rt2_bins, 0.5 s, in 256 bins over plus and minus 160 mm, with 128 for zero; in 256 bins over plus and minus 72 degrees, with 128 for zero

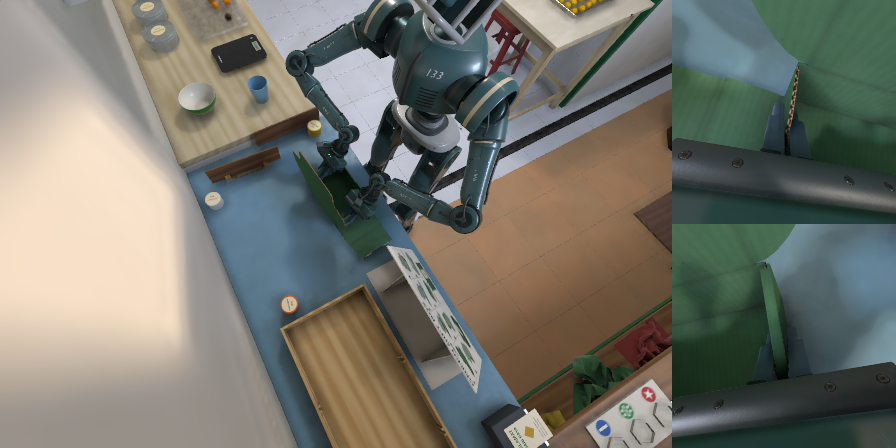R 428 -98 30, 63 -6 -77, -9 -100 1, 10. L 475 121 27, 70 -1 -71, -2 -100 -1, 2. Base. Camera 777 457 1129, -23 -30 -93, -79 62 0

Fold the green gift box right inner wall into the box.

0 127 127 134 128 128 127 255 129 127 134 128 128 128 255 128 128 128
